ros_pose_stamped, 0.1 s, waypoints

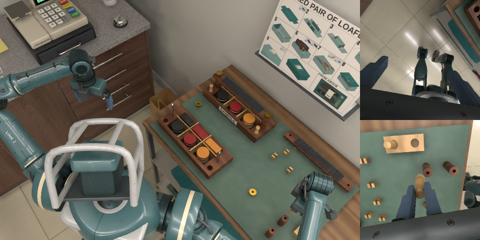R 239 -567 180, 0 0 -100, -90 43 0, 16. L 356 216 344, 0 0 -100, 0 -100 0, 110. Base. Camera -206 -276 1254, 53 16 -83, 28 -96 0
right_pose: {position: {x: 0.2391, y: -0.5667, z: 0.1796}, orientation: {x: 0.534, y: -0.845, z: 0.000, w: 0.003}}
right_gripper: {position: 0.0164}
left_pose: {position: {x: 0.3560, y: 0.2165, z: 0.3443}, orientation: {x: 1.000, y: 0.001, z: 0.000, w: 0.000}}
left_gripper: {position: 0.1100}
base: {forward: 0.0000, left: 0.0000, turn_left: 0.000}

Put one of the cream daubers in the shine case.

right_pose: {position: {x: 0.2630, y: -0.5204, z: 0.1931}, orientation: {x: 0.539, y: -0.842, z: -0.001, w: -0.001}}
right_gripper: {position: 0.0004}
left_pose: {position: {x: 0.3561, y: 0.2164, z: 0.3442}, orientation: {x: 1.000, y: 0.001, z: 0.000, w: 0.000}}
base: {forward: -0.0002, left: 0.0000, turn_left: 0.000}
